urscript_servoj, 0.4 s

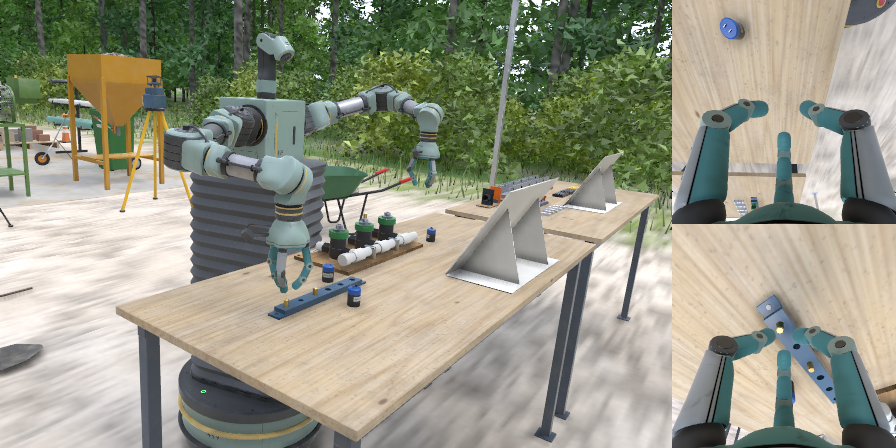R joints 67 79 -73 83 -124 100 52, 417 -577 68, 0 1 -100, -19 98 1, 23, tips 0 -20 146, 17 10 146, -17 10 147. L joints 118 51 -124 98 -101 92 -151, 499 331 183, 0 0 -100, -96 -28 0, 42, tips 0 29 147, 25 -15 146, -25 -15 147. Torso joints 347. Base. Camera 922 -1572 484, -36 90 -24, 92 38 6
servoj([1.1626, 1.3703, -1.2721, 1.4510, -2.1696, 1.7532, 0.9137]) # right
rq_move(214) # right
set_thumb([0.000, -0.020, 0.146]) # right
set_index([0.017, 0.010, 0.146]) # right
set_middle([-0.017, 0.010, 0.147]) # right
servoj([2.0651, 0.8922, -2.1569, 1.7077, -1.7689, 1.6112, -2.6418]) # left
rq_move(179) # left
set_thumb([0.000, 0.029, 0.147]) # left
set_index([0.025, -0.015, 0.146]) # left
set_middle([-0.025, -0.015, 0.147]) # left
set_torso([0.347])
set_base([0.000, 0.000, 0.0000])

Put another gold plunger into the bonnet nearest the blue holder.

servoj([1.1519, 1.3643, -1.2749, 1.4394, -2.1714, 1.7391, 0.9149]) # right
set_thumb([0.000, -0.020, 0.147]) # right
set_index([0.025, -0.015, 0.147]) # left
set_middle([-0.026, -0.015, 0.147]) # left
set_base([0.000, 0.000, 0.0004])
